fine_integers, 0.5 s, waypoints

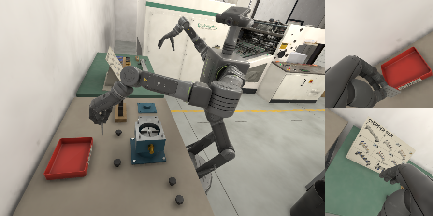R 332 -385 365, 0 0 -100, 100 0 0, 96, tips 15 -12 123, 21 106 124, 4 106 125, -13 107 122, -28 104 102. L 570 461 236, 5 2 -100, -94 -33 -5, 0, tips 15 -40 125, 24 -54 126, 6 -56 125, -10 -43 56, -22 -42 51. Base. Camera 373 945 641, -5 -84 -54, -99 -2 13
33218,-38459,36532,22215,22211,-28,9600,1496,-1205,12306,2111,10565,12424,395,10632,12532,-1254,10668,12163,-2815,10435,10223,56989,46145,23645,-25299,17940,-462,0,1457,-4030,12486,2431,-5447,12566,607,-5569,12527,-999,-4337,5581,-2178,-4154,5138,0,0,0

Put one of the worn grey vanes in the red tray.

33303,-38445,36525,22212,22210,-16,9600,1492,-1201,12307,2112,10562,12425,393,10631,12533,-1256,10666,12164,-2816,10434,10224,69364,53545,12338,-23732,15341,-2887,0,1572,-5045,12163,2260,-4943,12367,555,-5120,12340,-1011,-4366,5556,-2112,-4066,5222,-6,-5,0
